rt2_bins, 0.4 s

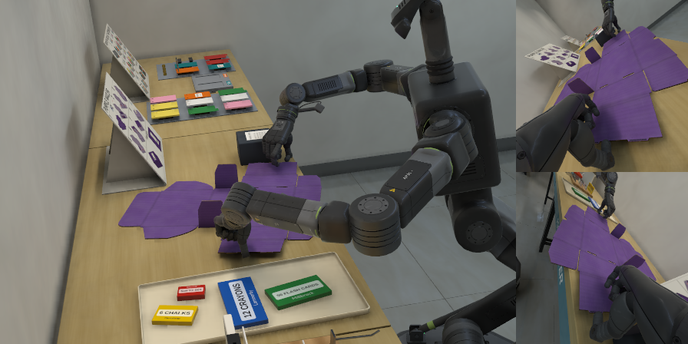R 495 -264 812, 5 13 -99, 38 92 13, 31, tips 15 15 108, 16 78 107, 6 44 74, -10 40 66, -21 39 59. L 548 252 814, 5 -13 -99, -37 92 -14, 31, tips 16 -15 107, 16 -77 107, 6 -44 74, -10 -40 66, -21 -39 60. Base. Camera 258 1755 1643, 14 -91 -38, -99 -12 -8

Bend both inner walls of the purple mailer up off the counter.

0 128 129 117 128 128 128 177 129 129 127 128 128 128 128 128 128 128 128 128 128 128 128 128 127 118 128 128 128 177 128 128 128 128 128 128 128 128 128 128 128 128 128 128 128 128 128 128
